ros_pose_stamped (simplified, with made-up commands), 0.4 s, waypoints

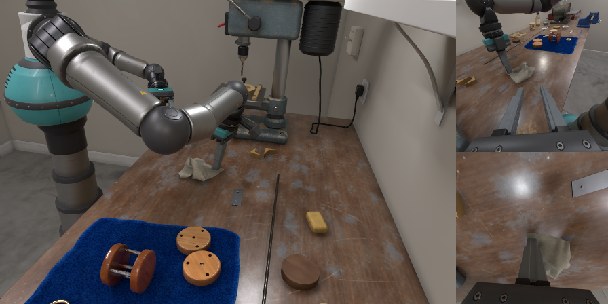R 354 -256 17, -9 18 -98, -89 -45 0, 0. L 289 -61 95, -17 -86 -47, -98 19 1, 35. Camera -61 -915 466, 50 73 -46, 84 -55 4
right_pose: {position: {x: 0.3543, y: -0.2558, z: 0.0167}, orientation: {x: -0.846, y: 0.523, z: 0.087, w: 0.055}}
right_gripper: {position: 0.0000}
left_pose: {position: {x: 0.2893, y: -0.0610, z: 0.0950}, orientation: {x: 0.550, y: -0.659, z: 0.323, w: 0.398}}
left_gripper: {position: 0.0350}

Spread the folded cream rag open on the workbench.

right_pose: {position: {x: 0.3510, y: -0.2554, z: 0.0527}, orientation: {x: -0.848, y: 0.519, z: 0.089, w: 0.059}}
right_gripper: {position: 0.0040}
left_pose: {position: {x: 0.2891, y: -0.0609, z: 0.0952}, orientation: {x: 0.550, y: -0.659, z: 0.323, w: 0.398}}
